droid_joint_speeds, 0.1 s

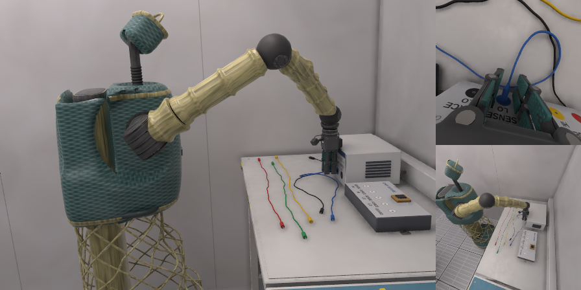R joints 125 13 34 90 -45 -53 52, 813 -67 909, -1 0 -100, 16 99 0, 30. Torso joints 596. Base. Camera 110 -1640 1441, 14 96 -24, 99 -16 -5

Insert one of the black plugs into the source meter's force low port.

[0.06, 0.00, 0.00, 0.04, 0.02, -0.02, 0.01, 0.73, 0.002, 0.000, 0.000, 0.00]
